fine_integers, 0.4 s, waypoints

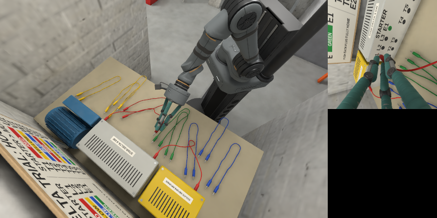R 536 301 200, 61 56 -56, 37 -83 -42, 16. Base. Camera 585 518 831, -13 -43 -90, -97 25 3
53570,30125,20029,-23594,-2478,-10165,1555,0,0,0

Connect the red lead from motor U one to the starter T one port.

52195,32147,13775,-23749,-2547,-9983,0,-14,3,1
